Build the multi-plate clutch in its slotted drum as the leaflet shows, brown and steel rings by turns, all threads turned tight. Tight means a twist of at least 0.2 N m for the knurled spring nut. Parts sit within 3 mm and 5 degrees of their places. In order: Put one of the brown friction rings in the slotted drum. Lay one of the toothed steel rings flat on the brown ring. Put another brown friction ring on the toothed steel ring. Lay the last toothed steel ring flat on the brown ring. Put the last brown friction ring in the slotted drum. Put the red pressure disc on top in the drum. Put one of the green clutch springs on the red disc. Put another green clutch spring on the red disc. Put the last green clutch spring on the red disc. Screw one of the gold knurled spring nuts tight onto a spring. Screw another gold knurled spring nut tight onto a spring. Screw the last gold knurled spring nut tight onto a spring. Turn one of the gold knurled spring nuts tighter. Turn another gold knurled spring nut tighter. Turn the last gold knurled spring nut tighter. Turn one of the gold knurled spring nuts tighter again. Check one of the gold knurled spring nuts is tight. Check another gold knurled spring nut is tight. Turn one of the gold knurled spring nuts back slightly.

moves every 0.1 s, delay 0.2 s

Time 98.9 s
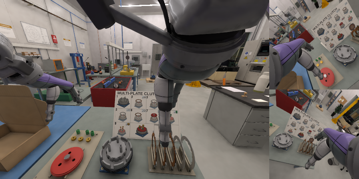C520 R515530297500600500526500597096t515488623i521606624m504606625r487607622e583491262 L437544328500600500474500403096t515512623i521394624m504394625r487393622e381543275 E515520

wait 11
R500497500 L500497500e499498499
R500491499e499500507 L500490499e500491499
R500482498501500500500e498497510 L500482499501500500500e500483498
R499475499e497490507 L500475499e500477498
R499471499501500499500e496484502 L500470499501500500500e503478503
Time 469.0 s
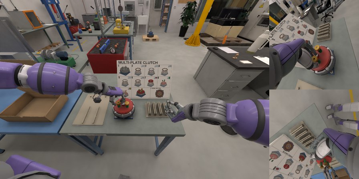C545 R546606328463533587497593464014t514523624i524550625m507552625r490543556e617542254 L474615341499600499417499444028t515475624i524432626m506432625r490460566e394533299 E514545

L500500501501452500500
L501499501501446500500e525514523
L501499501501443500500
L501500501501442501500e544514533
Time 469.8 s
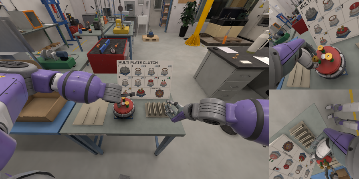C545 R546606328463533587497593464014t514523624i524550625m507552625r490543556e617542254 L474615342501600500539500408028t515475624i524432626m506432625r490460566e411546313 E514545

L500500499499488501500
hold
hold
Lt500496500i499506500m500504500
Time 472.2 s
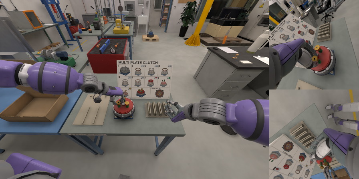C545 R546606328463533587497593464014t514523624i524550625m507552625r490543556e617542254 L474615341499600500412499452018t514470624i524438625m506437625r490458556e395530301 E514545

L500500500499529500500e504521504
L500500500500533500500
L500500500500544500500
L500500500500554500500
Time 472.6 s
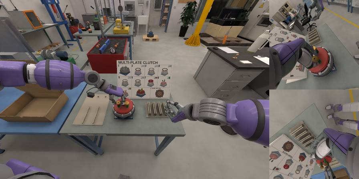C545 R546606328463533587497593464014t514523624i524550625m507552625r490543556e617542254 L474615341499600500400499490018t515470624i525438625m506437625r490458556e396535302 E514545

L501500500499557499500t504481494r499499499
L501500499500558500500
L501499499500560500500e546503527
L500499499500560501500
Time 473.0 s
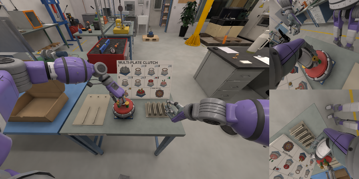C545 R546606328463533587497593464014t514523624i524550625m507552625r490543556e617542254 L474615341500600500417500556018t515470624i525438625m506437625r490457556e407541311 E514545

L500500499500559501500e545495520
L500500499500560501500
L500499500501559501500e535490512
L500499500501552501500
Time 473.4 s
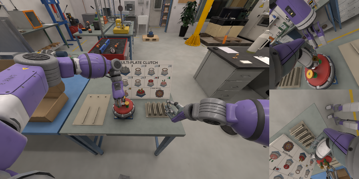C545 R546606328463533587497593464014t514523624i524550625m507552625r490543556e617542254 L474615341501600500487501599018t517471624i524438625m506438624r489457555e425542320 E514545

L500499500501531501500t500479493m500505498
hold
hold
L499500500t499482494i498510497
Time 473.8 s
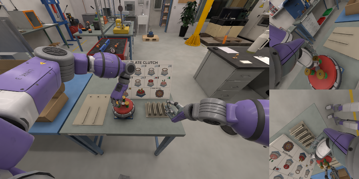C545 R546606328463533587497593464014t514523624i524550625m507552625r490543556e617542254 L474615341500600499552500586018t518471624i525437625m506438624r489457555e435540323 E514545

L499501499501496501500t500492498i499505499m500502499
L499501499500477501500t501500500i500499500m500501500
L500500500500456500500t501501500m500499500e481504495
L499501500501444500500t501501500i500498500m500498500
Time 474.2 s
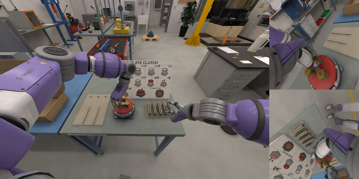C545 R546606328463533587497593464014t514523624i524550625m507552625r490543556e617542254 L474615341500600500551500586019t517471624i525437626m506438625r489457555e436540323 E514545

L499500500501441500500t501501500i500498500m500497500e463501487
L498500500500441500500t501502500i500497500m500497500
L499500500500442500500e455498479
L499501500500441500500
